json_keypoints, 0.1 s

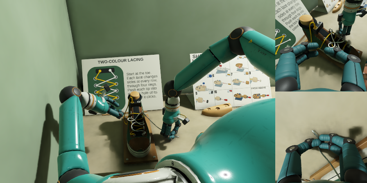R 506 -172 -1, 1 0 -100, -28 96 0, 0, tips 0 -7 129, 12 4 130, -12 2 130. L 603 22 155, 19 -80 -58, -98 -11 -17, 13, tips 0 16 130, 12 -14 130, -12 -14 130. Base. Camera -125 320 613, 79 -42 -44, -49 -87 -5
{"right": {"points": [505.5, -172.1, 119.3, 509.3, -181.4, -0.7, 503.7, -162.2, -0.7], "thumb": [0.0, -7.5, 129.3], "index": [11.5, 4.0, 130.5], "middle": [-11.5, 1.6, 130.5]}, "left": {"points": [579.9, 117.5, 224.3, 586.6, 20.3, 152.3, 618.7, 23.8, 158.0], "thumb": [0.0, 15.7, 129.5], "index": [11.5, -14.4, 130.2], "middle": [-11.5, -14.0, 130.3]}, "base": [0.0, 0.0, 0.000]}

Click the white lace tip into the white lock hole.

{"right": {"points": [505.1, -173.0, 129.3, 508.8, -182.3, 9.3, 503.2, -163.1, 9.3], "thumb": [0.0, -3.5, 127.3], "index": [11.5, 0.1, 128.6], "middle": [-11.5, -2.2, 128.2]}, "left": {"points": [580.1, 117.3, 224.4, 586.6, 20.1, 152.4, 619.2, 23.7, 158.2], "thumb": [0.0, 15.6, 129.4], "index": [11.5, -15.1, 130.3], "middle": [-11.5, -14.3, 130.1]}, "base": [0.1, -0.1, 0.000]}
